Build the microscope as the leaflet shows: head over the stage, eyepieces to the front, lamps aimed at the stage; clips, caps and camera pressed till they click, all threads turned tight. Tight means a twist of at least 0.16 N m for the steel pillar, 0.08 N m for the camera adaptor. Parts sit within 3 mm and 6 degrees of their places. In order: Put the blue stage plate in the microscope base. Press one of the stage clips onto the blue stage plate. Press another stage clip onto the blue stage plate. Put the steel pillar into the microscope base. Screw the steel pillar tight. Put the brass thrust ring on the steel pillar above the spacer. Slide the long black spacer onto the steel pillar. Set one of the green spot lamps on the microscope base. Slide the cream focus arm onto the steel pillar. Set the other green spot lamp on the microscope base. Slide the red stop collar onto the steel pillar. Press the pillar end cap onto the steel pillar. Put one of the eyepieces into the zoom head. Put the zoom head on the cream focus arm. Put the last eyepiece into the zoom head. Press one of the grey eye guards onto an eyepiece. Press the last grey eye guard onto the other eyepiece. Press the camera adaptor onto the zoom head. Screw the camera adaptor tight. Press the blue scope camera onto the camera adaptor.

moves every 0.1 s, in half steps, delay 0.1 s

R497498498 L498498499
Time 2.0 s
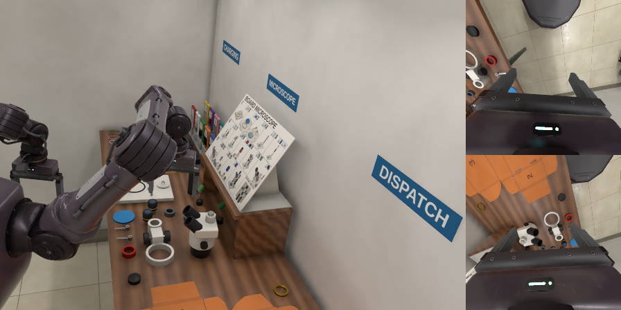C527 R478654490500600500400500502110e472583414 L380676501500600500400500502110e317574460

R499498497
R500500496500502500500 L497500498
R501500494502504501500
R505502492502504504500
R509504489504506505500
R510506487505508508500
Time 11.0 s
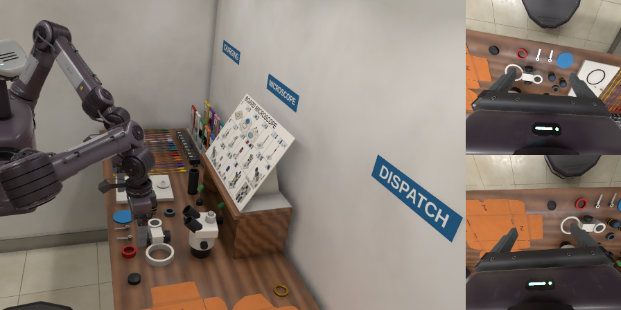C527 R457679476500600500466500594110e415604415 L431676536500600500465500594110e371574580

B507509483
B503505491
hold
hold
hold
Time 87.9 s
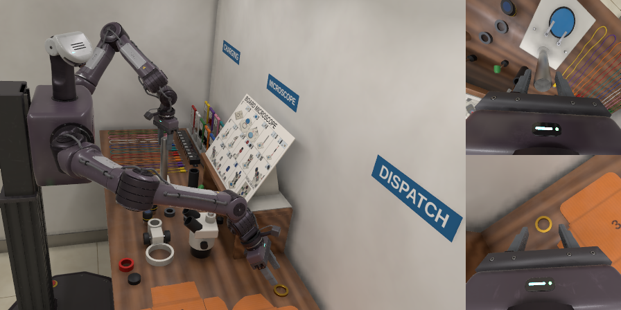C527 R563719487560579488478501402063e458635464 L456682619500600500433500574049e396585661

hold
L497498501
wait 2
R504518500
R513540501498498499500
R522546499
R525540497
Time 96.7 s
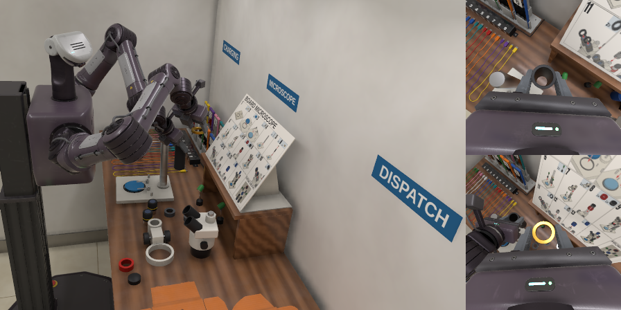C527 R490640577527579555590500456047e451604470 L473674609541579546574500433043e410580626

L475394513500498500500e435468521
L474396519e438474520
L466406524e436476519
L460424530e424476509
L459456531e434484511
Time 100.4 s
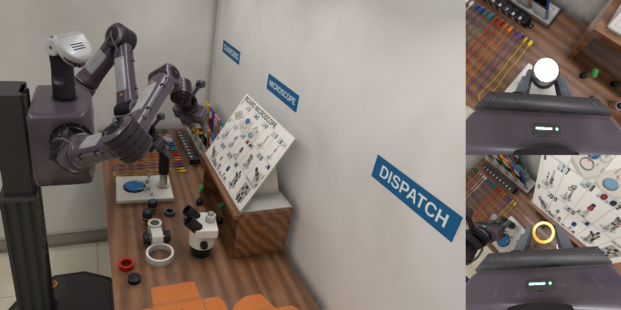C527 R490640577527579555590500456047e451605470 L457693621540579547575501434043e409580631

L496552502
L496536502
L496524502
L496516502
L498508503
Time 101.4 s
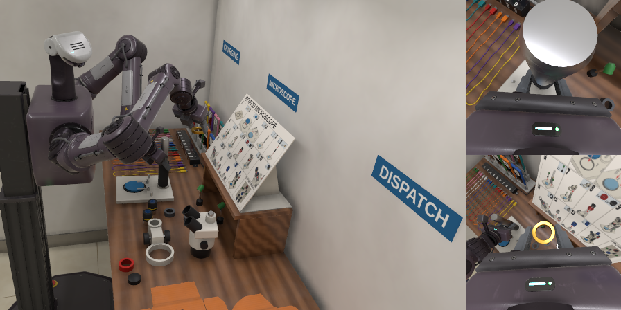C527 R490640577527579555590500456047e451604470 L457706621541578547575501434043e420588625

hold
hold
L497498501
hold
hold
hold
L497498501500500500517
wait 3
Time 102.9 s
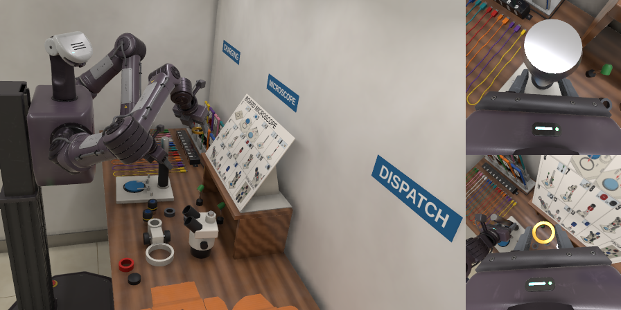C527 R491640577527579555590500456047e451604469 L457702621540578547575501434060e418587626

R494498501500500500500 L504406509497502505500
R496498502 L521412523490510515500
R494500506 L537428539486516527482e440500604
R482510524 L552448553479522534500e469532610
R468522544 L560466563476526539500e491544591
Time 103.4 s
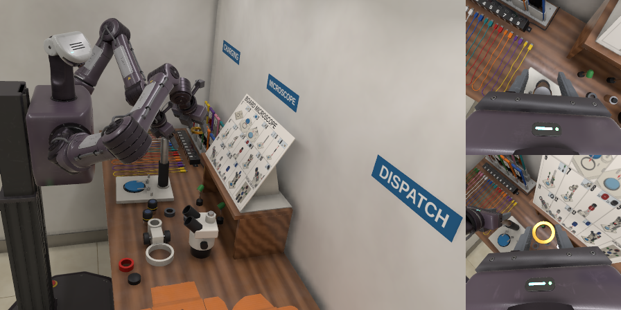C527 R489640578527579555590500456047e451604470 L463680627531588537568506427060e400579646

R452532562 L561482569474530538500
R439538571 L561488564472530534500e527538529
R433540574 L561492561475528529500e546538510
R432540575 L557496559478524524500
R435542575502498501500 L546498547483518515500
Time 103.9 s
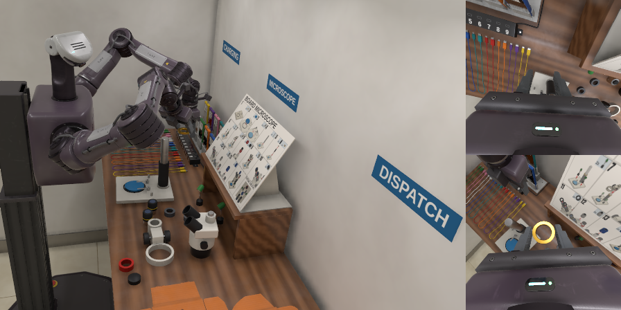C527 R475651596527579555590500456047e457600482 L481676645505600507545504411042e404590660

R437542574 L532498532490512508500
R436538573e512484590 L517496515
R439534568e503484589 L502496504
R453528553
R465520537
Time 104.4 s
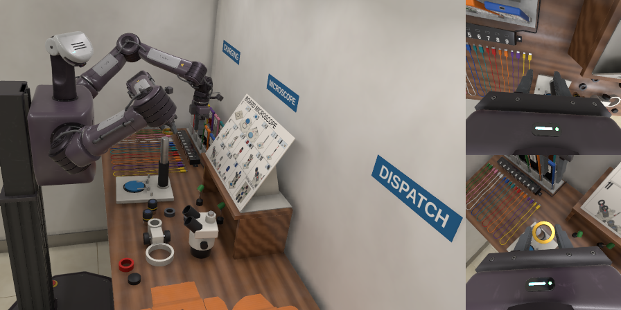C527 R459662617527579555590500456047e461595506 L487676651499600500538501407042e411593656

R482510517502500501500
hold
R500498496
hold
hold
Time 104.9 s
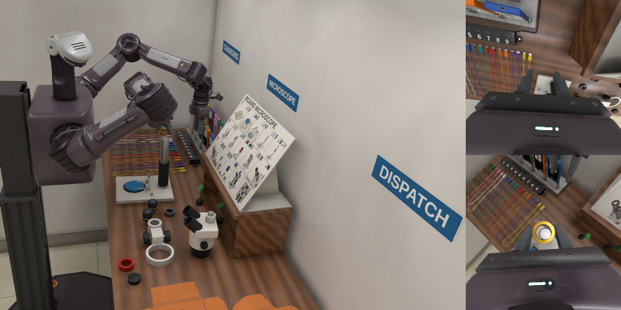C527 R456664621526579556590501456047e461595513 L487676651499600500538501407042e411593656

L498498499498500499500
hold
hold
hold
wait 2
R499498494 L496500495
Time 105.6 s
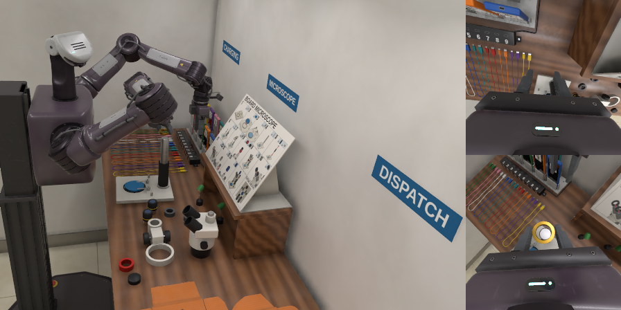C527 R456664621526579556590501456047e461595513 L487676651500600500538500407042e411593656

hold
hold
hold
R499514497
R502528497
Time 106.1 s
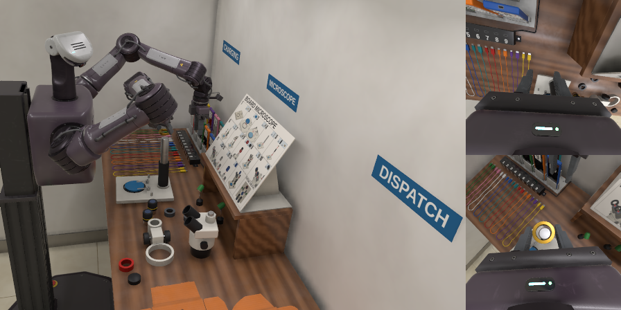C527 R456664620526579556590501456047e461596512 L487676651500600500538500407042e411593656

R501526498
R499520497498500499500
R498518496
R497516498
hold
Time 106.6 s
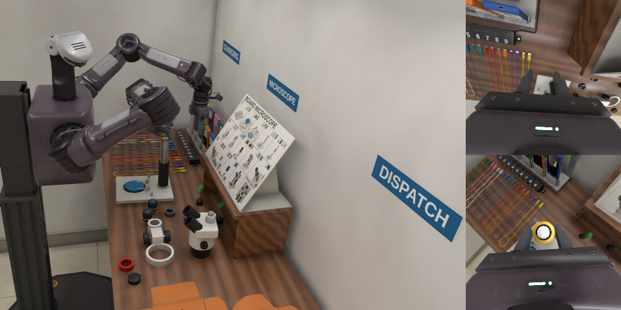C527 R456671620527579555590501456047e463598514 L487676651500600500538500407042e411593656

hold
hold
R498518496
R498538496
R499556497e512522515
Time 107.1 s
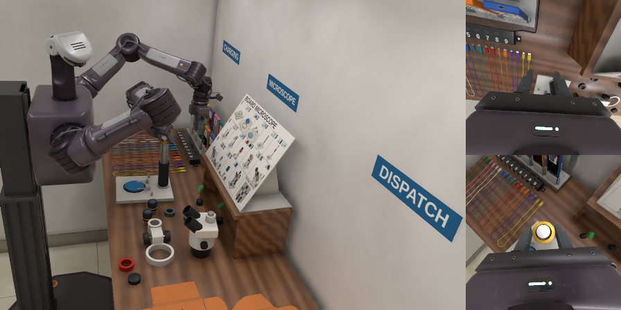C527 R456675620527579555590500456047e463599515 L487676651500600500538500407042e411593656

R499566497e514526518
R497568498e517530518
R497562498
R498548496
R499532497
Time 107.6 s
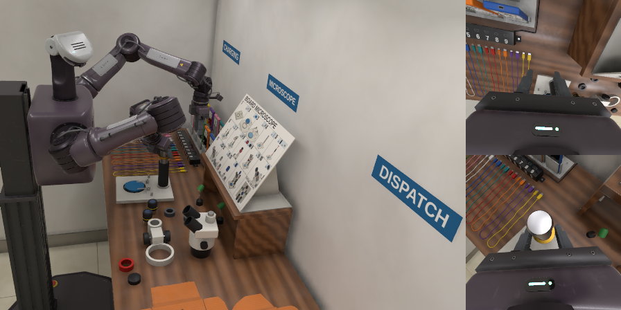C527 R456694620526579555590501456047e468608521 L487676651500600500538500407042e411593656

R499520497
R498514496
R498508496
hold
R498500496500500500500
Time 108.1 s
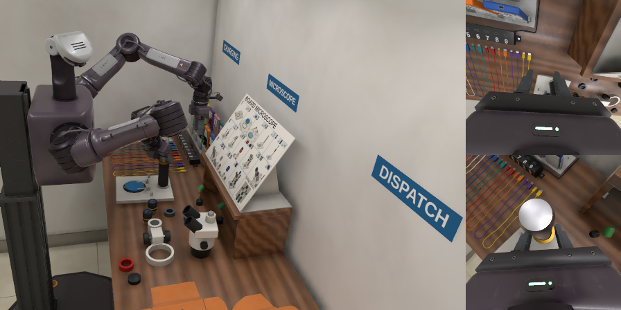C527 R456697620527579556590500456047e469610522 L487676651500600500538500407042e411593656

hold
R497500498500500500517
hold
hold
hold
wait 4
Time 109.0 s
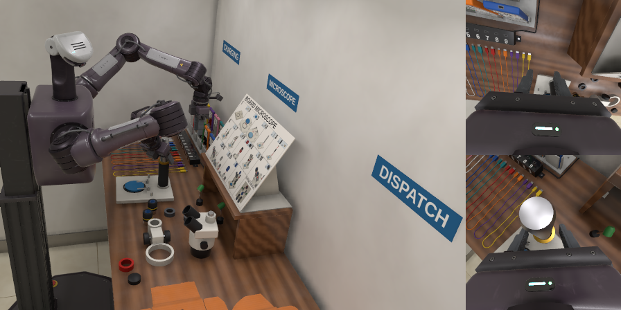C527 R456697620527579556590500456064e469610522 L487676651500600500538500407042e411593656

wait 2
R494478480
R490460456496498502500
R499458426486496503500
R511466403478494505493
R521476395471490508500e480478415
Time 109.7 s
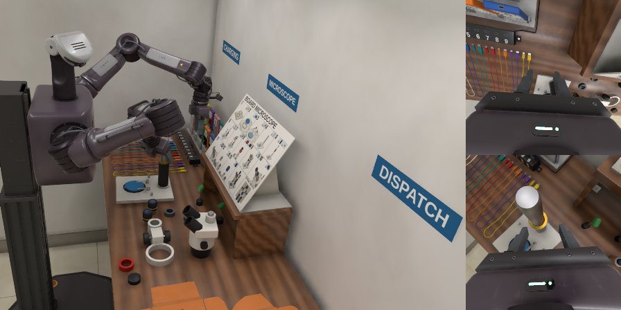C527 R456690608524583550591499458064e467606513 L487676651500600499538500407042e411593656

R525486395466488509500
R526488398465488511500
R526490401465488511500
R526490398464488513500
R527488397465488514500e479488466
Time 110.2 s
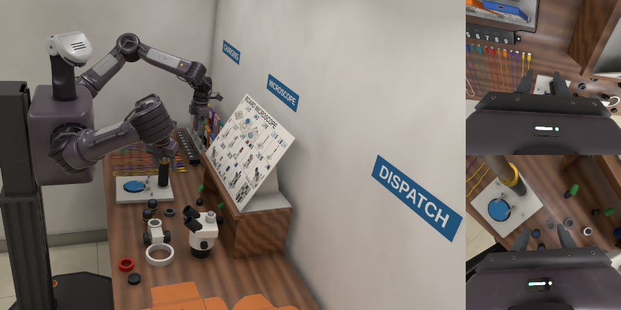C527 R463686580511596524595497469057e462602492 L487676651500600500538500407042e411593656

R527486397469490511500e478486467
R525486400474490512500e475482472
R521488421480492509500e472476480
R516492444488496504500e481484488
R507494469e493494496
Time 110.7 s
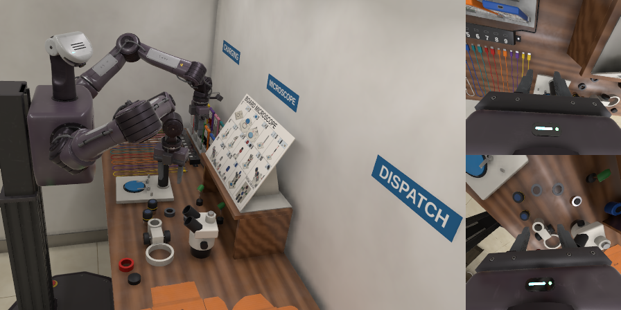C527 R470683554500600502598501479057e454597481 L487676651500600500538500407042e411593656

R501498491497500501500
L498500499
hold
hold
hold
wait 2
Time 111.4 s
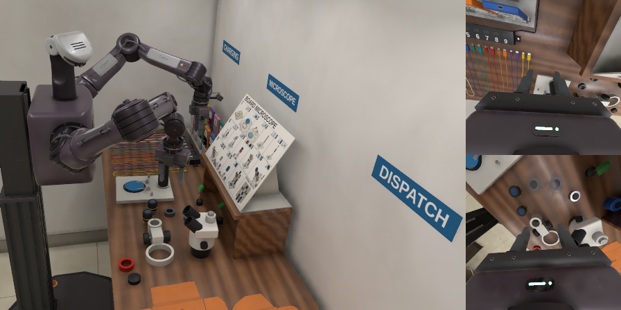C527 R470683553499600500598501479057e454597481 L487676650500600500538500407042e411593656

hold
B498497500
B492489500
B484478500
B477468500
B471459500
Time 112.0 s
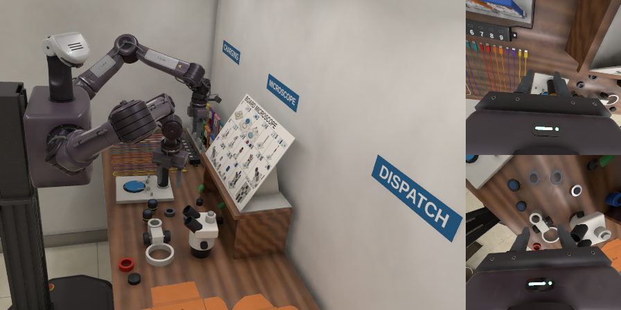C527 R468683547499600500598501479057e452597476 L485677644499600499538499408042e409593651

L496496491502500501500 B467454501
R498500499 B466452501
B467454500
B470458500
B475465501
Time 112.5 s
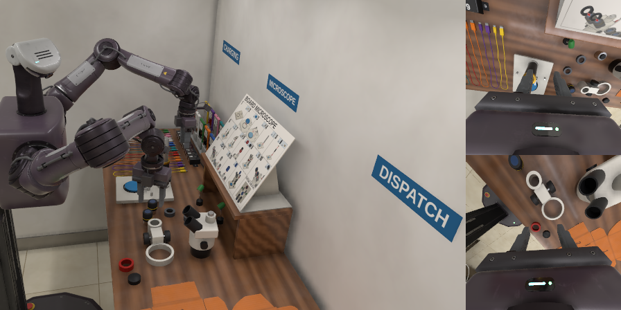C527 R458683515499600501598501479057e443596447 L475676612499600500538500408042e400593621

B481473501
B488484500
L497502508
hold
hold
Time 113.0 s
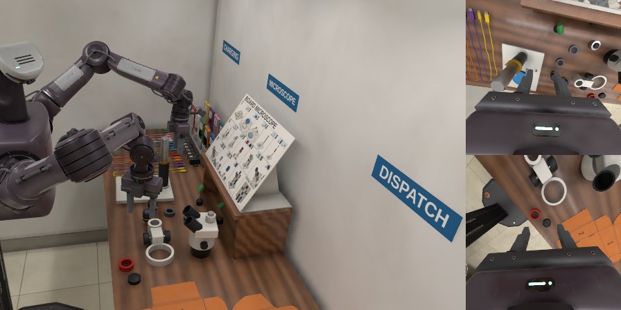C527 R455683504499600500598501479057e438596433 L471676601499600500538500408042e396593607

hold
hold
hold
hold
hold
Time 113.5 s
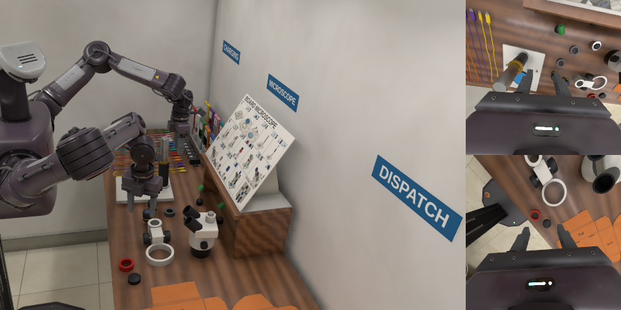C527 R454683504499600500598501479057e438597433 L471676601499600500538500408042e395593607

hold
hold
R496520488 L511512486503500492500
R494544475 L531530470507500485500e516524508
R495566466 L547544459510500476500e522536514
